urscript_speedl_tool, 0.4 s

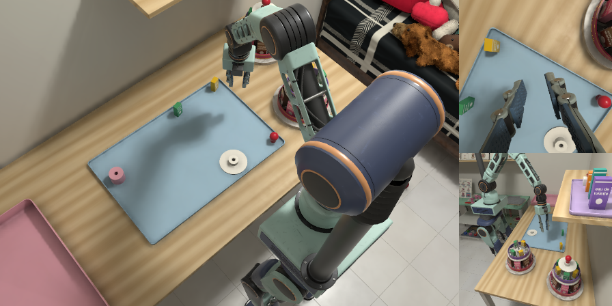R 51 1193 944, 2 98 18, 100 0 -9, 32. Base. Camera 1374, 2 87 49, 100 -2 0

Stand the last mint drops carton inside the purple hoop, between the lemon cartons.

speedl(in_tool([-0.054, -0.230, 0.049, -0.16, 0.36, 0.55]), a=5)
rq_move(196)
set_base([0.000, 0.000, 0.000])
